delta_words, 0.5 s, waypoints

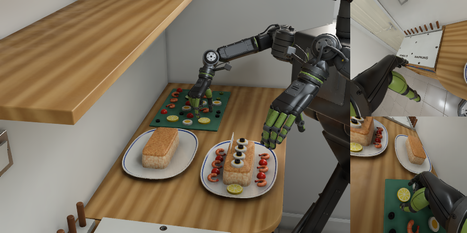R 87 810 1734, 14 98 -12, -69 1 -73, 40, tips 15 9 125, 15 84 126, 6 44 74, -10 40 66, -22 39 60. L 243 541 1017, 0 100 0, 85 0 53, 96, tips 15 12 123, 21 -106 124, 4 -106 125, -13 -107 122, -28 -104 102. Base. Camera 858, -2 43 90, 100 4 0

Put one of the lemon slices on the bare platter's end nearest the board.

R left 7 down 9 near 4 close 1t500500500i500500500m500500501r500500501l501500501 L right 0 B500500500
